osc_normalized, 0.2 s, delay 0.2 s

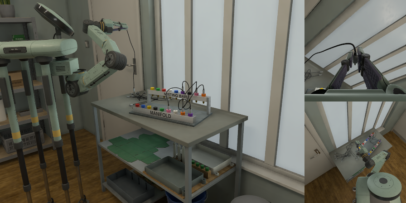R 534 200 1345, 88 48 -4, 30 -49 82, 11. Base. Camera 644 -1546 1313, 3 96 -27, 100 -4 -4

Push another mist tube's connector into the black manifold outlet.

[0.101, -0.196, -0.296, -0.075, 0.138, 0.149, 0.99, 0.000, 0.000, 0.000]
